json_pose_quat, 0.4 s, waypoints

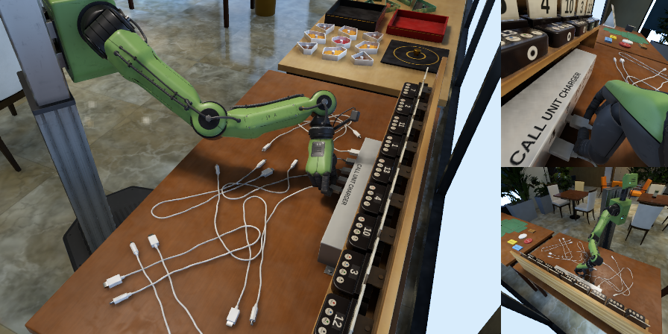R 415 -692 826, 19 -29 -94, -84 -54 0, 6, tips 18 32 107, 18 60 109, 7 45 62, -11 44 55. Base. Camera -162 -1194 1536, 41 64 -65, 84 -54 1
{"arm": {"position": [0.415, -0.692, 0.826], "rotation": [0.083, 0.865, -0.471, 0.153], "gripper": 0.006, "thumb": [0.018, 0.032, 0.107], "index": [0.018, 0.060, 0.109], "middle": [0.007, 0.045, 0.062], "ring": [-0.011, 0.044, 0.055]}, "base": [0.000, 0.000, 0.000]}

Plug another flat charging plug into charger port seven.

{"arm": {"position": [0.417, -0.698, 0.825], "rotation": [0.082, 0.867, -0.465, 0.158], "gripper": 0.000, "thumb": [0.019, 0.041, 0.103], "index": [0.020, 0.050, 0.104]}}
